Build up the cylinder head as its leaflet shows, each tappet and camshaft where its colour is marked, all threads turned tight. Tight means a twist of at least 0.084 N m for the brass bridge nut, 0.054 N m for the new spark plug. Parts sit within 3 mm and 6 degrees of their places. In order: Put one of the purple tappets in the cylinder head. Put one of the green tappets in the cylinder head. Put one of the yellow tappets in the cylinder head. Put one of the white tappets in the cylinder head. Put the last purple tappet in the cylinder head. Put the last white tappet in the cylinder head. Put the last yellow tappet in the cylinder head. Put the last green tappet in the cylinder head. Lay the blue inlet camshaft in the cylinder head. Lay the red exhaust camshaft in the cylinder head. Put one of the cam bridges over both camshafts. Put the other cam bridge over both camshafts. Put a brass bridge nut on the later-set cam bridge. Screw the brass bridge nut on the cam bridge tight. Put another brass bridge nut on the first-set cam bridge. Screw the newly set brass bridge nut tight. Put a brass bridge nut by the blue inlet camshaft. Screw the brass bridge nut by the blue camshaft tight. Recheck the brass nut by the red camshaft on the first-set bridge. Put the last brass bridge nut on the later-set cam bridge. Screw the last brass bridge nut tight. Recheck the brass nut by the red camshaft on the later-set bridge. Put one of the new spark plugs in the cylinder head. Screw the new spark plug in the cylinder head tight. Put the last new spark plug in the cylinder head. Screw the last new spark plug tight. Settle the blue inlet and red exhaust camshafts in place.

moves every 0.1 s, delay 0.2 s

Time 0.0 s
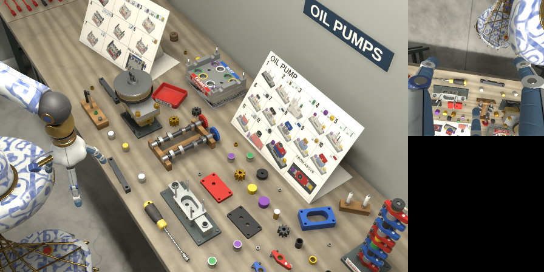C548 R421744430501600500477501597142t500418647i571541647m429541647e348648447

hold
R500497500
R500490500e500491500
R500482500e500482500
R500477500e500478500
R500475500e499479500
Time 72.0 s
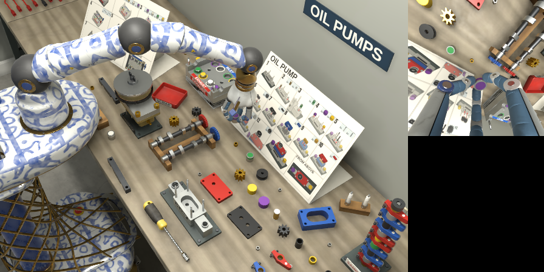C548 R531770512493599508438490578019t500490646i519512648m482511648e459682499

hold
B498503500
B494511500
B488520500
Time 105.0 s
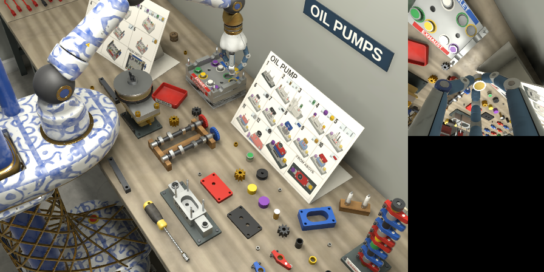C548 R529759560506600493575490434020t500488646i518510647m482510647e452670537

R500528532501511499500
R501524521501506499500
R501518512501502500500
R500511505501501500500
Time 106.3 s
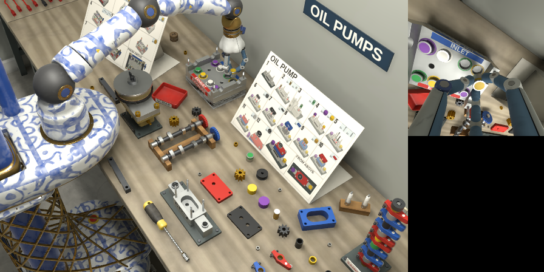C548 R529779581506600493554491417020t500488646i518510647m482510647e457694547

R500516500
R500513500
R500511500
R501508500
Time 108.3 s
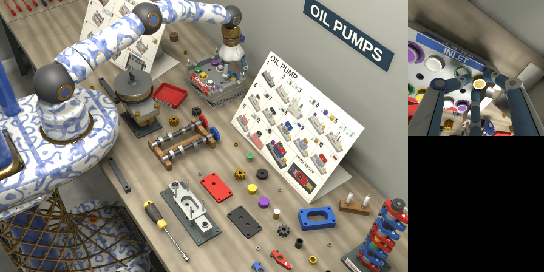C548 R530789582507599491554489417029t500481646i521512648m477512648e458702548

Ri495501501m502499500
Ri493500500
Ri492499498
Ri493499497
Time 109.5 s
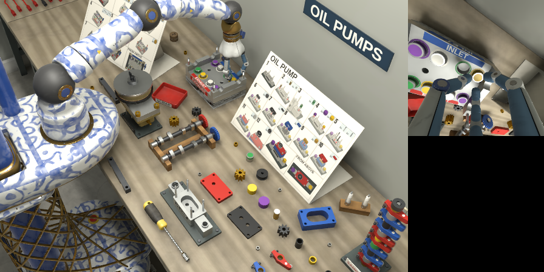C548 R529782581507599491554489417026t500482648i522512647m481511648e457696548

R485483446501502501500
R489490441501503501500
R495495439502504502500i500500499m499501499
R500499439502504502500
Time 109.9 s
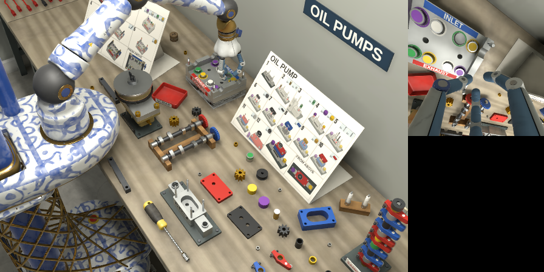C548 R524771564507599492552490415026t500484647i522512647m480512647e451674542

R505502439502504502500
R510504440502504502500
R515507442502504502500
R519510443502504502500
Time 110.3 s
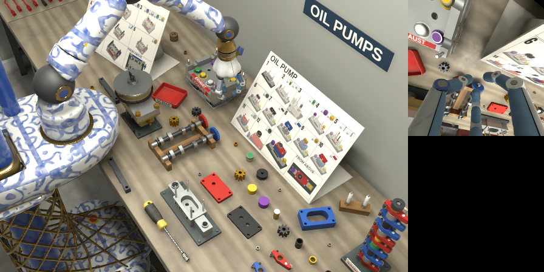C548 R523770537504600496547494412027t500484647i521512646m479512646e452664530

R524514446502503502500
R527517450501503501500
R527521457501502500500
R524524467501501500500
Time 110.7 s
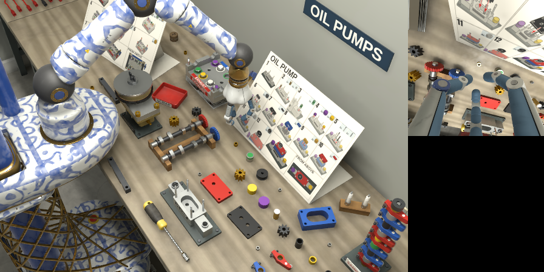C548 R531775512501600499543499410027t500484647i521512646m479512646e463667517

R517522479
R510519489
R504513496
R501507499
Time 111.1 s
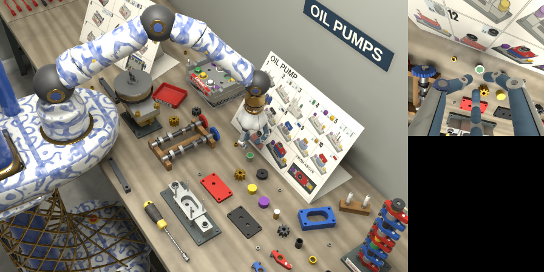C548 R542785497500600500541501409027t500484647i521512646m479512646e473679508

R500503501
hold
hold
hold
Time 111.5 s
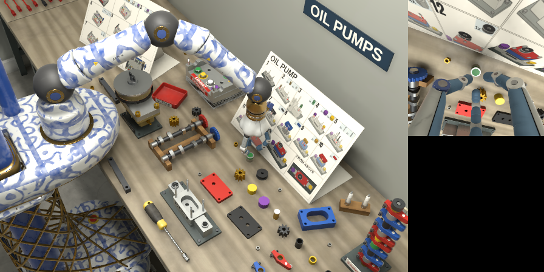C548 R543789496500600500541500409027t500484647i521512646m479512646e474682507

hold
R500504500t500490500i501501500m499501500
R500508500t500488500i503502500m497502500
R500510500
R500511500
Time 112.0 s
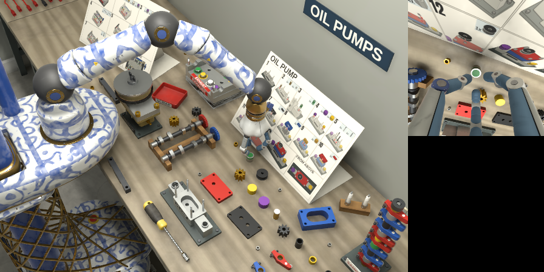C548 R543790496500600500541500409031t500480647i522512646m478513646e475682507

R500512500
R500513500
R500512500
R500512500
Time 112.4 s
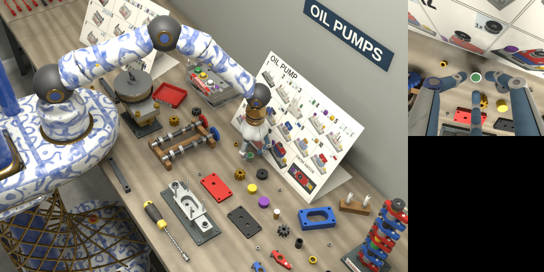C548 R543795496500600500541500409039t500472647i524514646m476514646e476685507

R500509500
R500505500
hold
hold
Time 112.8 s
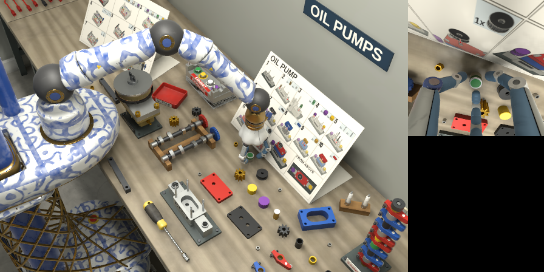C548 R543800496500600500541500409040t500472647i524514646m476514646e477689507

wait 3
Rt500505500i496498500m504498500
R499500500
Rt500505500i496498500m504498500
Rt500505500i496498500m504498500
Rt500505500i496498500m504498500
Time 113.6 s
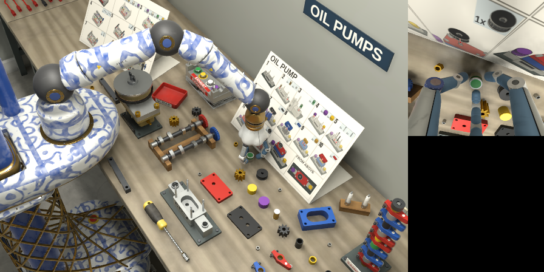C548 R542800496500600500541500409034t500476647i522513646m478513646e477689507

Rt500505500i496498500m504497500
Rt500505500i496498500m504497500
Rt500501500i500499500m504497500
Rt500503498i496498498m503498498
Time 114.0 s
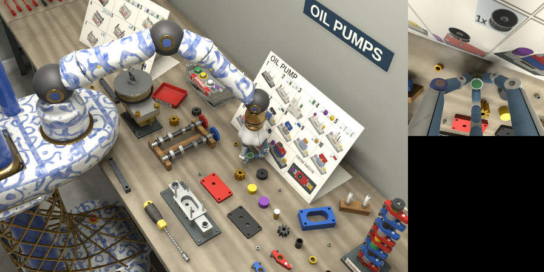C548 R542800496500600500541500409024t500481647i518511647m482511646e477689507

Rt500508496i490494495m509494495
Rt500510495i487493494m511494494
hold
R500498500i489494495
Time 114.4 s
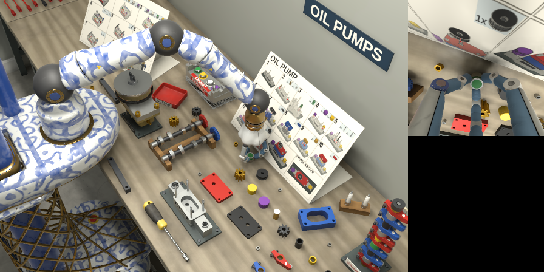C548 R542800496500600500541500409022t500482646i517510646m483510646e477689507

R500493500i489493494
R500485501t500509496m511493494
R499475505500501500500i488493494
R497466512m512493494
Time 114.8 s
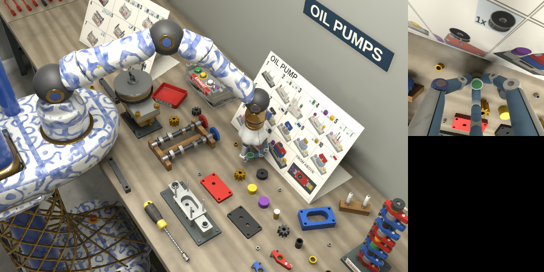C548 R542799496500600500541500409021t500483646i517510646m484510646e477688507

R495461524t500510496
R494460534500501501500t500511495i487492493m513493493
R492463542500503501500t500512495i485491492m514492492
R491467547500503500500i484491492m515491492e481485527
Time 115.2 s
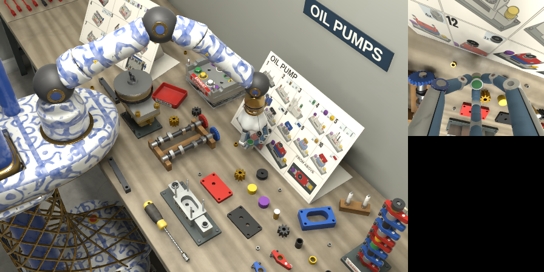C548 R541785502501600500540500408020t500483646i517510646m484510646e472679511

R490472550500503500500t500512494e482490527
R490476553500503500500
R490481554500504500500
R490486554500504501500
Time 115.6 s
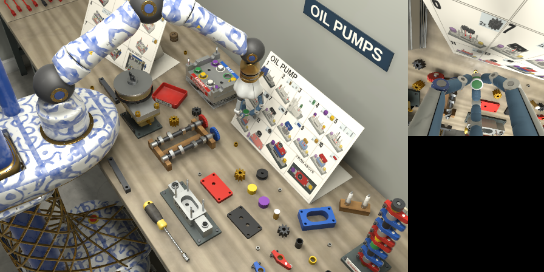C548 R538770522501600501536500407020t500483646i517509646m484510646e464672521

R490490556500503501500
R489495557500503500500
R489500557501504500500
R489505557501504500500
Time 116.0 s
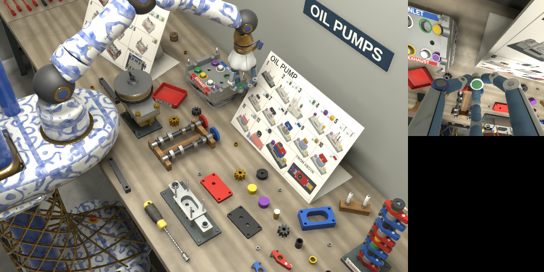C548 R533764547500600500531500405020t500484646i517510646m484510646e458672532

R490512554
R491519552500502500500
R493525543
R494528532501501499500
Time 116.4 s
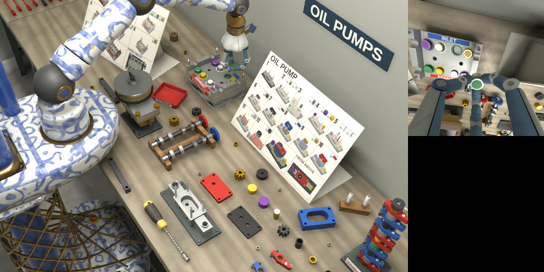C548 R528766572500600500526500403020t500484646i517510646m484510646e456681541

R497524518
R499519509
R499513503
R500506501
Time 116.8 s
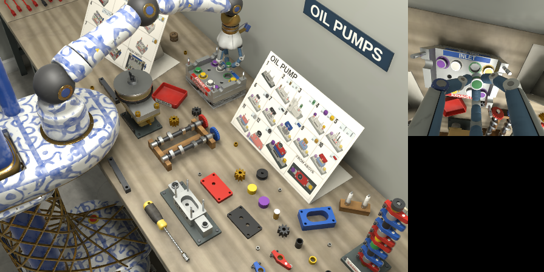C548 R526777587501600500524500403020t500484646i517510646m484510646e457694547

R500502500
hold
hold
hold
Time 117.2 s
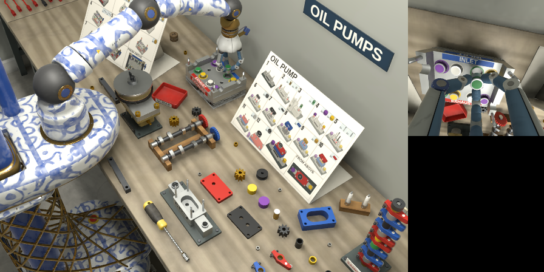C548 R526781588501600501524501403020t500484646i517510646m484510646e457696548

hold
R500504500
R500509500
R500512500500500499500
R500512500
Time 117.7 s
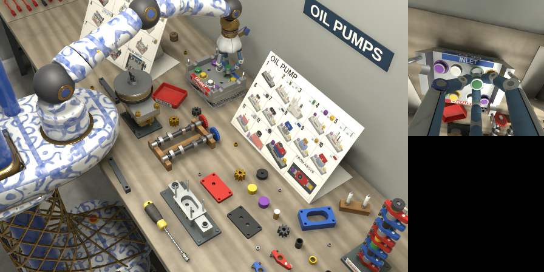C548 R526782588501600501524501403020t500484646i517510646m484510646e457697548

R500510501500500499500
R500508500
R500505500
R500503500
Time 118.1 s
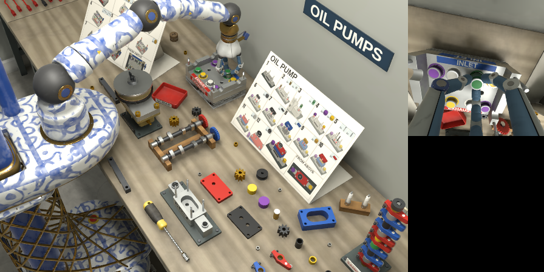C548 R526787588502600501524500403020t500484646i517510646m484510646e457699548

R500502500
hold
Rt500511495i483491491
hold
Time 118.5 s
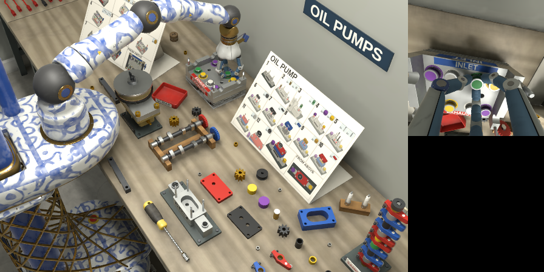C548 R526789588502600501524500403020t500484646i517510646m484510646e457700548

hold
Rt500506498i491495496m508496497
Rt500500499i500499500m501500500
Rt500499500i501500500m499500500
Rt500499500i501501500m499501500
Rt500498500i501501500m498501500
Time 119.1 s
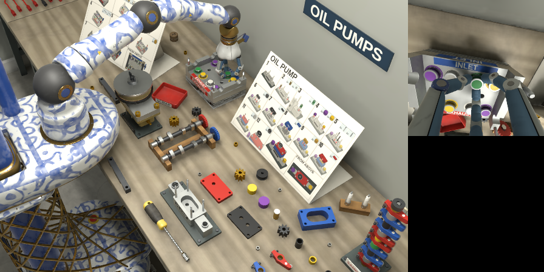C548 R526789588502600501524500403021t500483646i517510646m484510646e457700548

Rt500497500i502501500
Rt500493500i505503500m495502500
Ri504502500m496502500
Ri502501500m497501500
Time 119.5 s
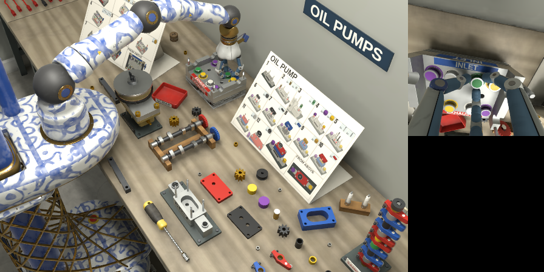C548 R526789588502600501524500403026t500480646i519511647m482511647e457700549

hold
hold
hold
R500492500
R499484499
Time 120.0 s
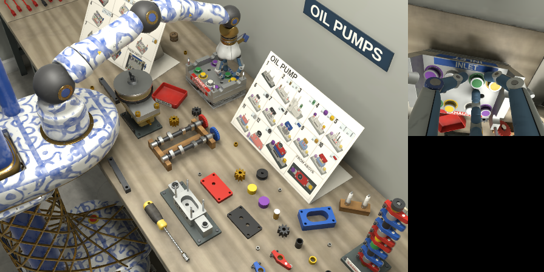C548 R526789588502600501524500403035t500474646i522513647m478513647e457700548

R492476494500496500500
R484471488499489500500
R474472479499478500500
R468477470499467500500
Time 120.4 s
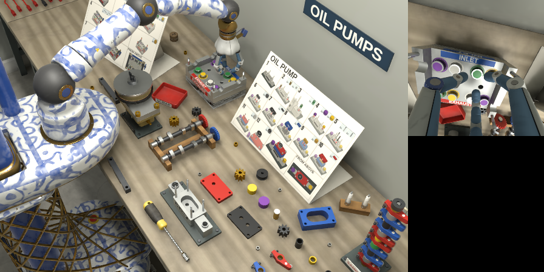C548 R524781587503600501529500404035t500474646i522513647m478513647e455694548

R469483467499460501500
R472488467499455501500
R476492468498453501500
R478493468498452501500
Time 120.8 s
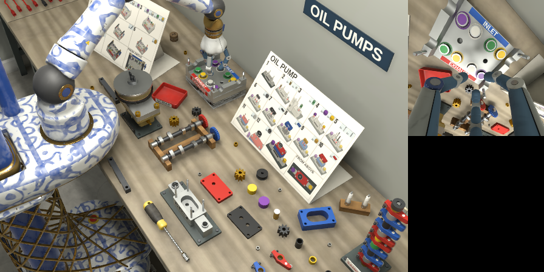C548 R511772574503600502573499431035t500474646i522513647m478513647e446670543

R482495468499452501500
R484496469499452501500
R486497469499452500500
R487498468499452500500
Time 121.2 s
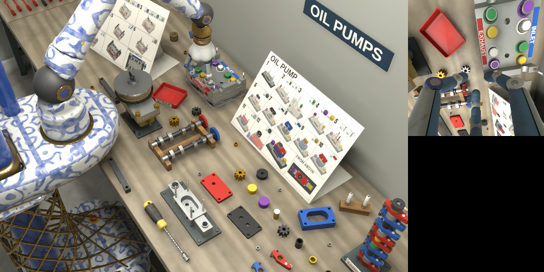C548 R501769560502600501600498498035t500474646i522513647m478513647e443657531

R488499468499452501500
R490500468499451501500
R492501467499452501500
R493501465499452501500
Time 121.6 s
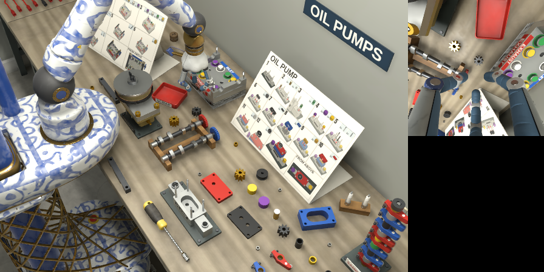C548 R496768546502600501575498567035t500474646i522513647m478513647e443650518

R494502463499452500500
R495504461500454500500
R498507458500455501500
R501511456499457501500
